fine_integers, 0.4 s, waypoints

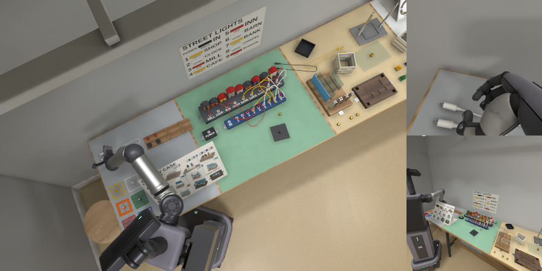R 611 -309 68, 50 21 -84, 39 -92 0, 10, tips 14 23 91, 14 56 92, 6 36 62, -8 34 55. Base. Camera -192 -190 1687, 16 -23 -96, -95 -30 -9
61074,-30861,6837,-28486,-5791,-8442,1042,1423,2297,9062,1446,5572,9178,565,3627,6196,-825,3368,5536,0,0,0

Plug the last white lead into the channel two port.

60533,-29979,3075,-28494,-4891,-9254,1028,1378,2268,9055,1428,5625,9177,565,3629,6207,-824,3369,5500,-10,-7,-2
